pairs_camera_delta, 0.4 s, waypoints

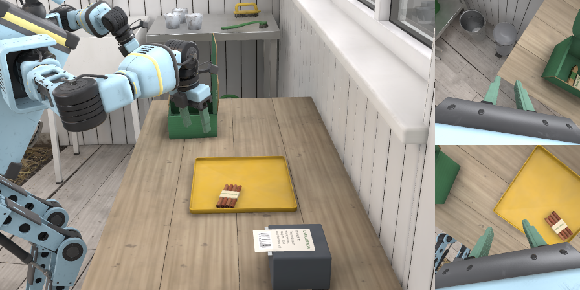R -56 -54 1462, 17 82 54, 74 25 -62, 62. L -270 -289 2018, 45 74 49, 33 37 -87, 30. Base. Camera 669, -3 -92 -40

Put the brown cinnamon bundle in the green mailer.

R: position x=+67 y=+63 z=-123 rotation rx=-0.8 ry=-26.1 rz=-11.1 | L: position x=+0 y=+0 z=+0 rotation rx=+0.0 ry=+0.0 rz=+0.1 | base forward=+0 left=+0 turn_left=+0.0
